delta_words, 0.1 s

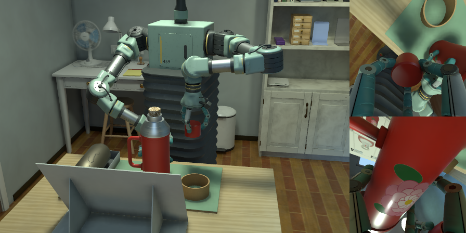R -58 653 1297, 24 0 -97, 97 1 24, 107, tips 0 -82 144, 37 34 146, -40 34 148. L 64 581 1372, 0 100 0, -40 0 -92, 56, tips 0 34 145, 31 -19 146, -32 -18 146. Base. Camera 778, 0 36 93, 100 1 0

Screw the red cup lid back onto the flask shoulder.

R up 1 tipaway 0 close 15t500556502i481461489m516464493 L left 5 up 77 near 3 ccw 22 close 15t500469485i459524475m541523475 B500500500
